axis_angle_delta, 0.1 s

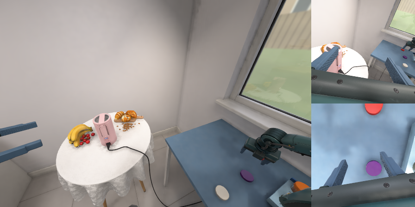R 346 -581 862, 18 -25 -95, -84 -55 -1, 77. L 417 322 1135, 62 -76 -19, -78 -63 -1, 110. Base. Camera 118 -16 1388, 84 -16 -51, -18 -98 0

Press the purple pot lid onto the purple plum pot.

right position: -3.5 2.9 -2.0; rotation: 0.34 0.32 -0.88 5.5
base: 0.0 0.0 0.0
